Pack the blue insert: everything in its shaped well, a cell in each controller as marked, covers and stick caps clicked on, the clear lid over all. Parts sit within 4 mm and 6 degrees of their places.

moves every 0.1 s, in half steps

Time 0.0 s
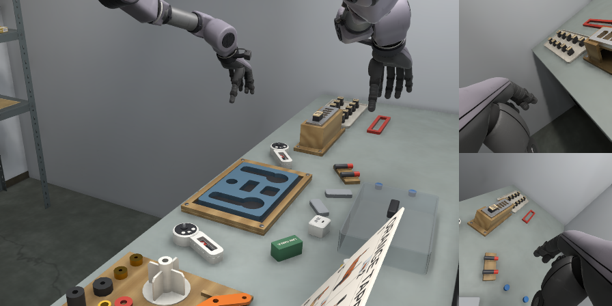C523 R583573511500600500547500588096t515488623i526605624m505606625r484606622l460602603e543499418 L510603617500600500453500412096t515512623i526395624m505394625r484394622l460398603e434519557

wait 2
Rr501490501l500498501
Rr504458494l505476507
Rr505437467l511447495
Rr503451447l512441467
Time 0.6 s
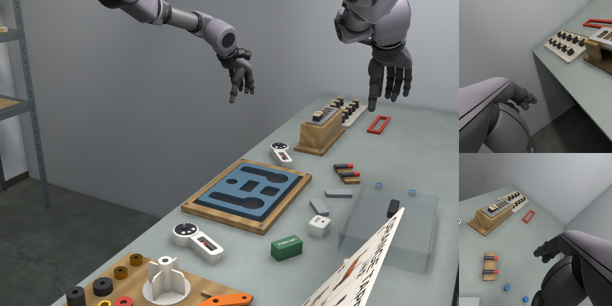C523 R583573511500600500547500588096t515488623i526605624m505606625r487574619l464585609e543499418 L510603617500600500453500412096t515512623i526395624m505394625r484394622l460398603e434519557

Rr501480455l507464454
Rl501492467
Rr500501493l499502486
Rl500501494
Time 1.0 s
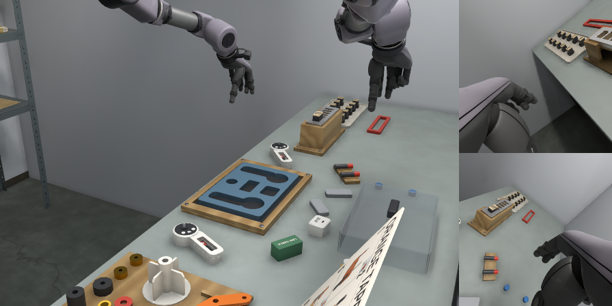C523 R583573511500600500547500588096t515488623i526605624m505606625r489540567l473538563e543499418 L510603617500600500453500412096t515512623i526395624m505394625r484394622l460398603e434519557

Rr500500499 B496502500
B487506500
B474511500
B461516500
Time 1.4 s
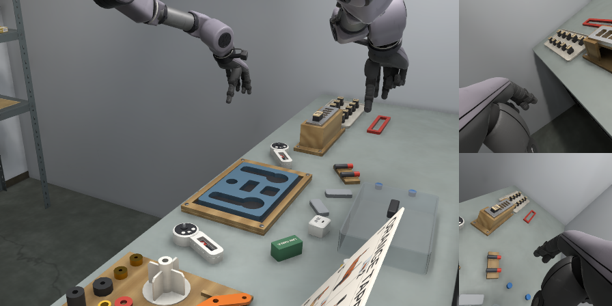C523 R579573508500600500547500588096t515488623i526605624m505606625r489540566l473538560e539499414 L506603614500600500453500412096t515512623i526395624m505394625r484394622l460398603e430519553

B451520500
B444523501
B442525501
B442525501
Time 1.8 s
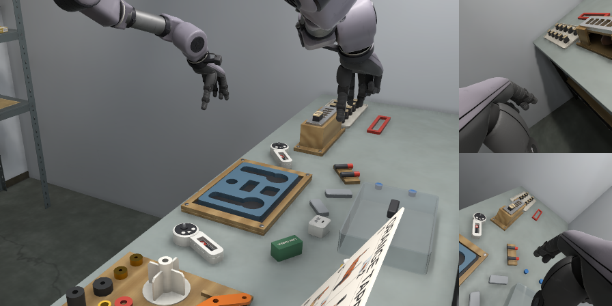C523 R561573493500600500547500588096t515488623i526605624m505606625r489540566l473538560e521499399 L487603599500600500453500412096t515512623i526395624m505394625r484394622l460398603e412519538

B445523500
B452520500
B461516500
B475511500
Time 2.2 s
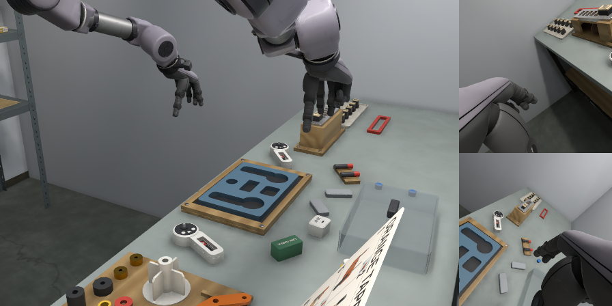C523 R543573479500600500547500588096t515488623i526605624m505606625r489540566l473538560e503499385 L469603585500600500453500412096t515512623i526395624m505394625r484394622l460398603e394519524

B488505500
hold
hold
hold
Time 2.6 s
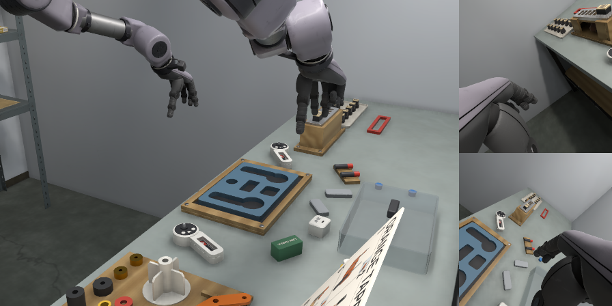C523 R541573477500600500547500588096t515488623i526605624m505606625r489540566l473538560e501499383 L468603583500600500453500412096t515512623i526395624m505394625r484394622l460398603e392519522

hold
hold
hold
R494524486500508500500t500503501i500498501m500497500
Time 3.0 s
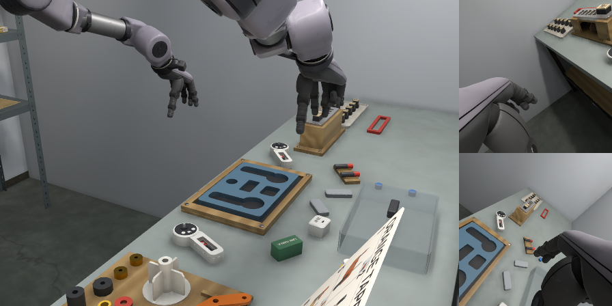C523 R541573477500600500547500588096t515488623i526605624m505606625r489540566l473538560e501499383 L468603583500600500453500412096t515512623i526395624m505394625r484394622l460398603e392519522

R488550470500518500500t500506501i499494501m500494500
R481580454500528500500t500509501i499491501m500491500
R479594446500534500500t500510500i499490500m500490500
R477608438500538500500t500510500i499491500m500489500
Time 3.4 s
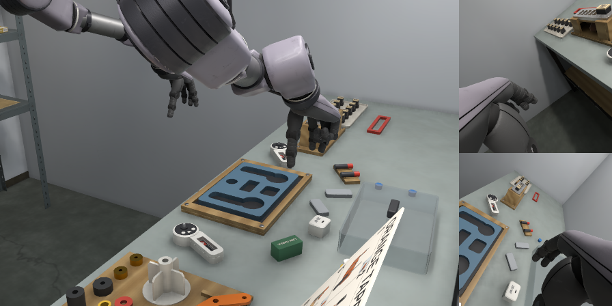C523 R537590467500600500565500576080t515499624i525593626m505595625r489540566l473538560e487512381 L467603583500600500453500412096t515512623i526395624m505394625r484394622l460398603e392519522

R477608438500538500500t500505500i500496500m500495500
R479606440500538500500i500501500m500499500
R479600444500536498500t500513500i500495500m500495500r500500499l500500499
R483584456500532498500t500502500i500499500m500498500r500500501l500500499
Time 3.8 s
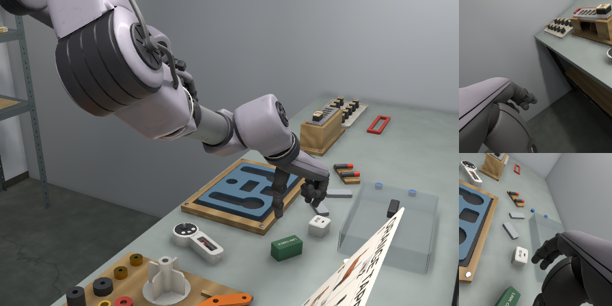C523 R533612455500600500582500557065t515509625i524589626m505589625r489540566l473538559e469525384 L467603583500600500453500412096t515512623i526395624m505394625r484394622l460398603e392519522

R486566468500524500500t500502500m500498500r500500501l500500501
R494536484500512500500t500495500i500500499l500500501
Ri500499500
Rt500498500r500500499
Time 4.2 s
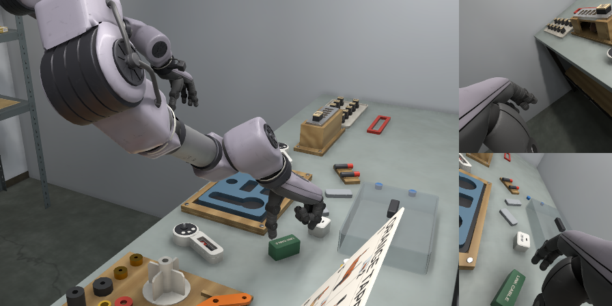C523 R531618452500600500587500550069t515505625i524589625m505589625r489540567l473538560e463530387 L467603583500600500453500412096t515512623i526395624m505394625r484394622l460398603e392519522

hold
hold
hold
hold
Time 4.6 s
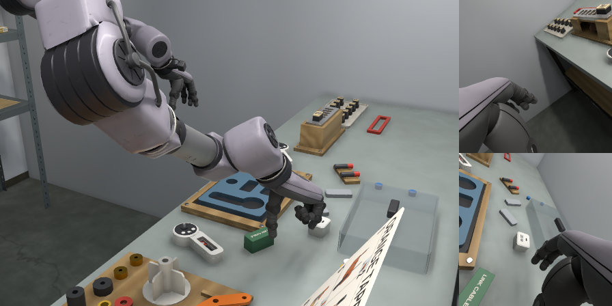C523 R531618452500600500587500550069t515505625i524589626m505589625r489540566l473538560e463529387 L467603583500600500453500412096t515512623i526395624m505394625r484394622l460398603e392519522

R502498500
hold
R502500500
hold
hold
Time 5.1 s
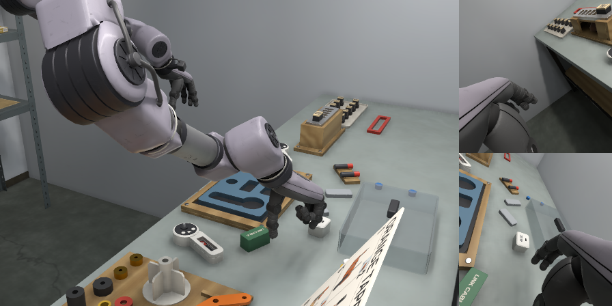C523 R532618452500600500587500550069t515505625i524589626m505589625r489540566l473538560e463529387 L467603583500600500453500412096t515512623i526395624m505394625r484394622l460398603e392519522

R484496510500496500500
R466492519500492500500
R448494527500488500500
R439498533500486500500
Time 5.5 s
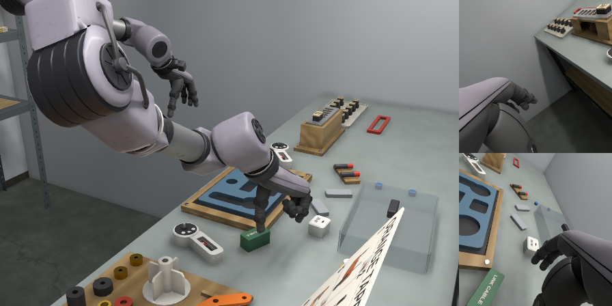C523 R526617455500600500584500555069t515505625i524589626m505588625r489540566l473538560e459530387 L468603583500600500453500412096t515512623i526395624m505394625r484394622l460398603e392519522

R446504531500486500500
R460508523500490500500
R480506512500494500500
R492502504
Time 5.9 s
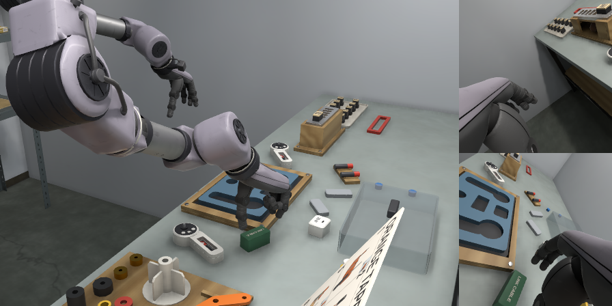C523 R517618460500600500579500561069t515505625i524589626m505588625r489540566l473538560e453533388 L467603583500600500453500412096t515512623i526395624m505394625r484394622l460398603e392519522

R500500500
hold
hold
hold
R494514508
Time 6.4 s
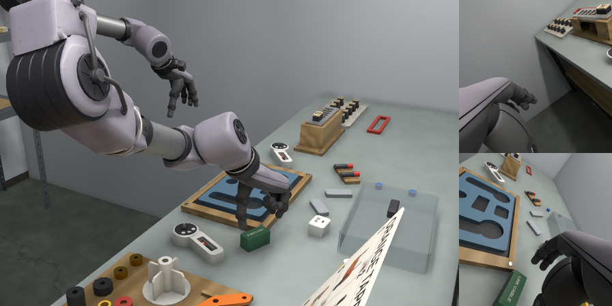C523 R517618460500600500579500561069t515505625i524589626m505588625r489540566l473538560e452533388 L468603583500600500453500412096t515512623i526395624m505394625r484394622l460398603e392519522

R488528516
R488540516
R494544506t500501500m500498500
R500540502t500505500i500496500m500495500
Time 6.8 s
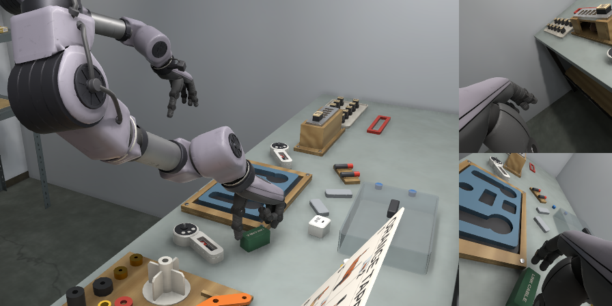C523 R515625463500600500579500561068t515505625i524589626m505588625r489540566l473538560e450536395 L467603583500600500453500412096t515512623i526395624m505394625r484394622l460398603e392519522

R500530500t500508500i499493500m500492500
R500514500t500510500i499490500m500490500
Rt500511500i499489500m500489500
Rt500499500i499493500m500499500
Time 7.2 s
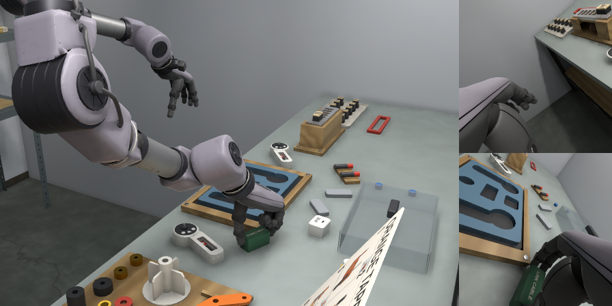C523 R515629463500600500579500561054t515511625i523580626m505580626r489540566l473538560e450538397 L468603583500600500453500412096t515512623i526395624m505394625r484394622l460398603e392519522

R498502500t500505499i500501499m500499499l500500499
R498498502t501511499i500500499m500497499r500500497l500500497
R500474506500496500500t501515499i500498500m500495499
R502450518500490500500t501513499i500495500m500494499r500500497l500500497
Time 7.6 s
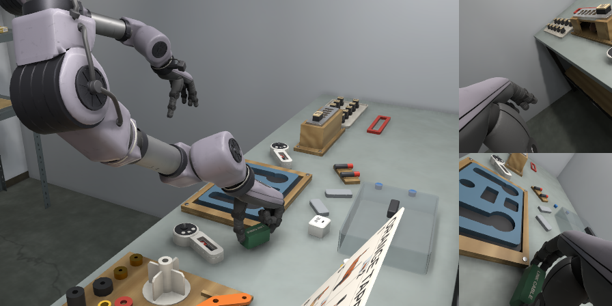C523 R515626463500600500578500562054t515513624i524582626m505581626r489540563l473538557e450537396 L467603583500600500453500412096t515512623i526395624m505394625r484394622l460398603e392519522

R501442548500482500500t501513498i499492499m500491498r500500497
R499450582500478500500l500500498
R498468612500476500500r500500497l500500498
R498488620500476500500t501514499i500494500r500501497l500500498
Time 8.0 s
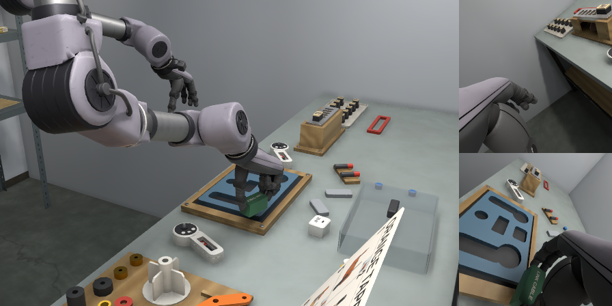C523 R515618481500600500568500573053t515512624i523580625m505580625r489540559l473538554e451539401 L467603583500600500453500412096t515512623i526395624m505394625r484394622l460398603e392519522

R498498622500476500500
R498498622500476500500m500493499r500501498l500501498
R498500620500476500500
R498504614500476500500
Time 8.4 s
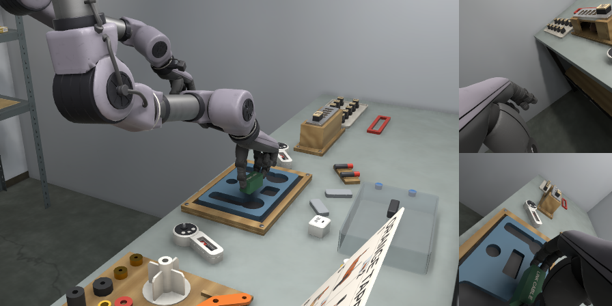C523 R514618506500600500554500584053t515512624i524580626m505580625r488541557l473538552e452544423 L467603583500600500453500412096t515512623i526395624m505394625r484394622l460398603e392519522

R499514590500480500500r500501499l500501499
R499522558502486500500
R500518526
R500508508500498500500
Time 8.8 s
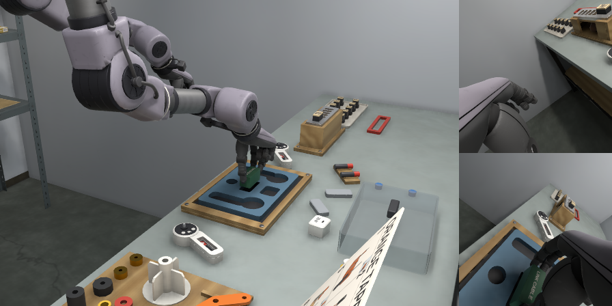C523 R514621517500600500547500588053t515512624i524580626m505580625r488542556l472539551e455544437 L467603583500600500453500412096t515512623i526395624m505394625r484394622l460398603e392519522

hold
hold
R500500500502500502500
R502502498512498506500
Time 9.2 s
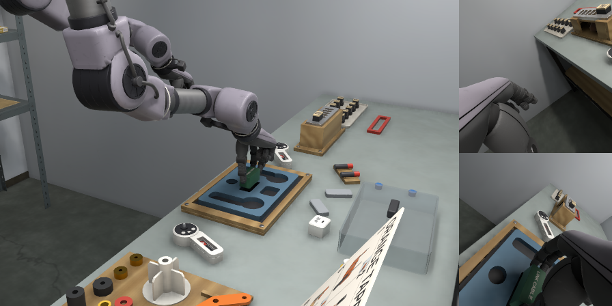C523 R514621517499600501547499588053t515512624i524580626m505580625r488542556l472539551e455544437 L467603583500600500453500412096t515512623i526395624m505394625r484394622l460398603e392519522

R502504494518498510500
R502506494514500508500
R500508498
R500506500
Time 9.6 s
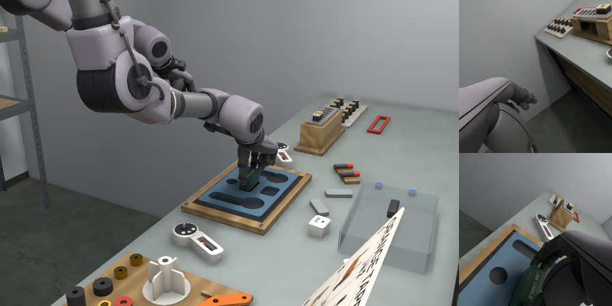C523 R514623516495599509546494588053t515512624i524580626m505580625r488542556l472539551e457544434 L467603583500600500453500412096t515512623i526395624m505394625r484394622l460398603e392519522

R502504496498500498500
R500504498492500494500
R496508504488500492500
R494510508488500492500
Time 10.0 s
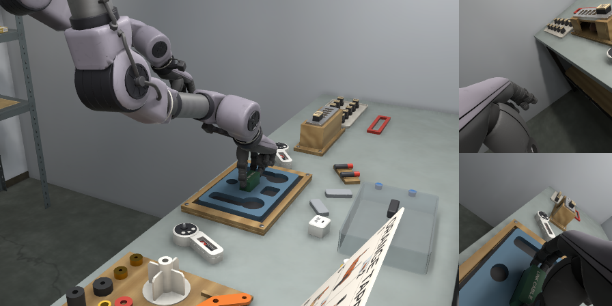C523 R514624516499600504546497589053t515513624i524580626m505580625r488542556l472539551e456544436 L467603583500600500453500412096t515512623i526395624m505394625r484394622l460398603e392519522

R496510506490500494500
R498510502
R500508500t500512499i500495500r500501499l500501499
R500506500t500506500i500498500m500497500r500501500
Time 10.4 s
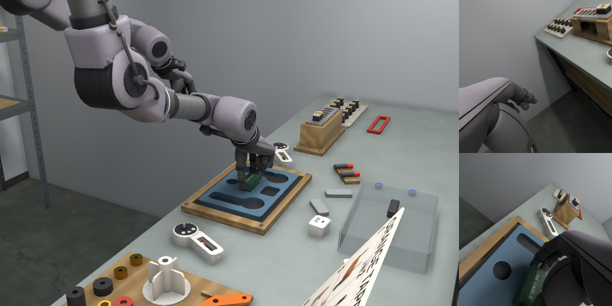C523 R514626517501600500546499589053t515512624i524581626m505580625r488543556l472540551e455544439 L467603583500600500453500412096t515512623i526395624m505394625r484394622l460398603e392519522

Rt500499500i500500499m500501500r500499500l500499500
Ri500501500r500499501l500499501
Rm500501500
Rt501500500i500501500m500501500
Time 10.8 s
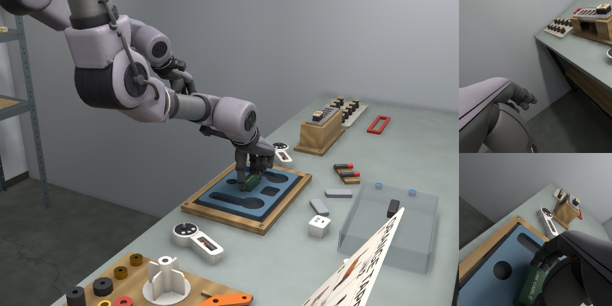C523 R514626517501600501546499589057t515511624i524582626m505582626r488542557l472539552e455544439 L467603583500600500453500412096t515512623i526395624m505394625r484394622l460398603e392519522

Rt500498500i500502500m500502500
Rt500494500i500505500m500505500r500500501l500500501
Rt500495500r500499505l500499504
Rt500498500r500499505l500499505
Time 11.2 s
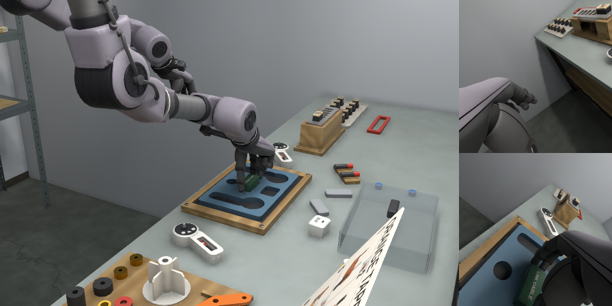C523 R514626517501600501546499589066t515506624i524586626m505586626r488542558l473539553e455544439 L467603583500600500453500412096t515512623i526395624m505394625r484394622l460398603e392519522

Rr500499506l500499505
Rr500499505l500499504
hold
hold
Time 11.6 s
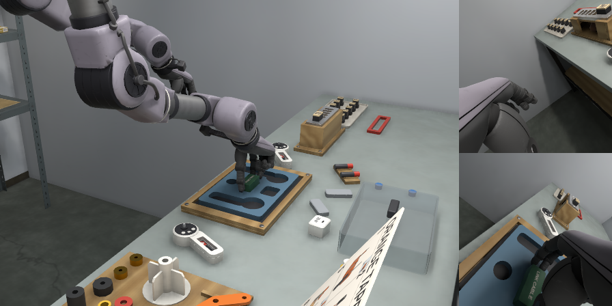C523 R514626517501600501546499589066t515506624i524587626m505587626r489540565l473537559e455544439 L467603583500600500453500412096t515512623i526395624m505394625r484394622l460398603e392519522

R504474492500508500500
R512450478500516500500
R527442446498526500500
R541450419498532500500t500502500i500499500m500498500
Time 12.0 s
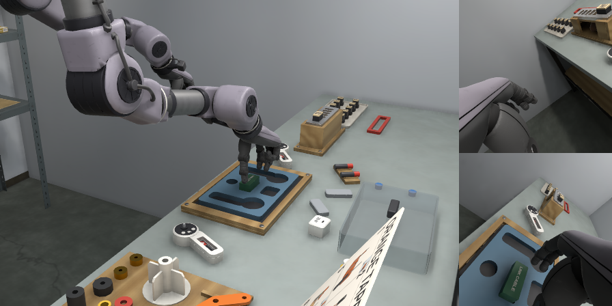C523 R516618512501600500555499583066t515506624i524587626m505587626r489540566l473537559e454545432 L467603583500600500453500412096t515512623i526395624m505394625r484394622l460398603e392519522

R550464399500536500500t500505500i500495500m500495500
R552480393500536500500t500508500i499492500m500492500
R554492389500538500500t500510500i499490500m500490500
R556498387500538500500t500510500i499494500m500494500
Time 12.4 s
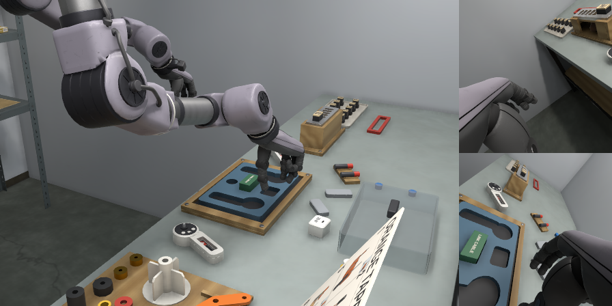C523 R528613487501600500577499563047t515516625i523578626m505577626r489540566l473537559e459542414 L467603583500600500453500412096t515512623i526395624m505394625r484394622l460398603e392519522

R554500391500536500500t500503500i500495500m500494500
R554500391500536500500t500503500i500496500
R556500389500538500500m500498499
R554502391500536500500t500507499i500496499m500496499r500500499l500500499
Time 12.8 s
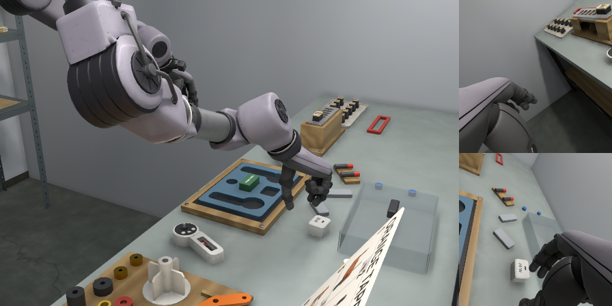C523 R538613467500600500590500544039t515519625i523573626m505573625r489540566l473537559e466535399 L468603583500600500453500412096t515512623i526395624m505394625r484394622l460398603e392519522

R554502389500538500500t500501500i500499500m500499500r500500501l500500501
R554504391500536500500m500501500r500500501l500500501
R554508391498536500500i500501500
R550514399498534500500m500501500
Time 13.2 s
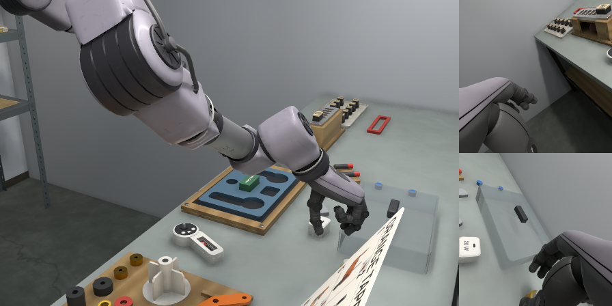C523 R551614442500600500599500517037t515521624i523572625m505573625r489540566l473537560e473527389 L468603583500600500453500412096t515512623i526395624m505394625r484394622l460398603e392519522

R539524421500530500500
R527528446500522500500
R512520476500512500500
hold
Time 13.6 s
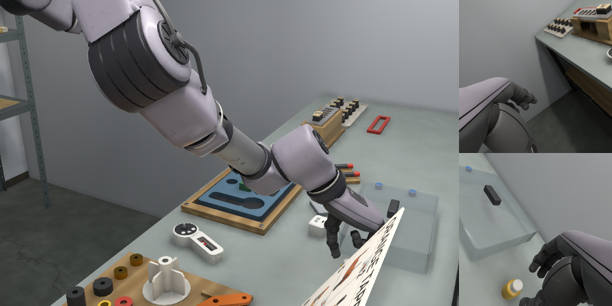C523 R556618432500600500600500503037t515521624i523572625m505573625r489540566l473537560e476526389 L467603583500600500453500412096t515512623i526395624m505394625r484394622l460398603e392519522

hold
hold
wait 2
R500510514
R502524526
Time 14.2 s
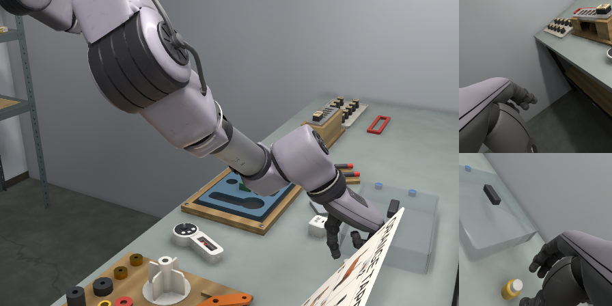C523 R556618432500600500600500503037t515521624i523572625m505573625r489540566l473537560e475527391 L468603583500600500453500412096t515512623i526395624m505394625r484394622l460398603e392519522

R502538522
R500546508t500502500i500499500m500499500
R498542500t500506500i500496500m500495500
R498530500
